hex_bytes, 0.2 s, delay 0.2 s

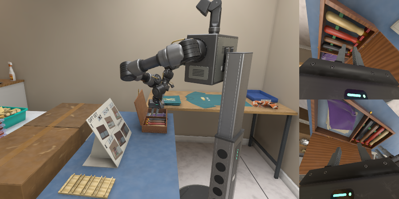R 85 425 1582, -35 91 -23, 57 1 -82, 50. L 40 498 1362, -14 94 30, -98 -9 -16, 21. Base. Camera 622, 0 27 96, 100 -1 0

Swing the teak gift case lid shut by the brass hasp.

5C28237A191C7449D98B29789AE79F84F840762CE7800800800
